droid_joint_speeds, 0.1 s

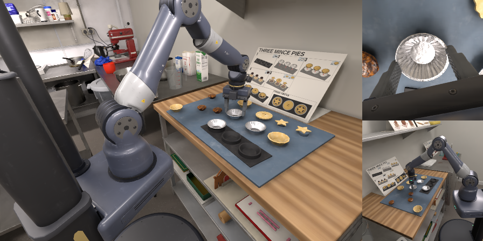R joints 20 47 75 0 58 -19, 546 -174 42, 0 0 -100, 0 -100 0, 71. Torso joints 517. Base. Camera -183 -424 437, 68 54 -49, 58 -81 -9

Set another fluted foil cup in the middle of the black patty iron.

[0.00, -0.08, -0.03, 0.00, 0.11, 0.00, 0.36, 0.000, 0.000, 0.000, 0.00]
